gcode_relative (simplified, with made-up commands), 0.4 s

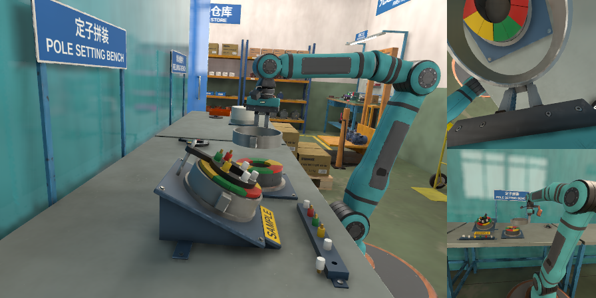R 393 172 141, 1 -1 -100, 99 14 0, 21. Base. Camera 139 1194 321, 35 -91 -23, -93 -37 6

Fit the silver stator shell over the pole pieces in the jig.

G91 G1 X-8.3 Y47.8 Z-23.9 A-0.1 B0.0 C7.2 S9.6
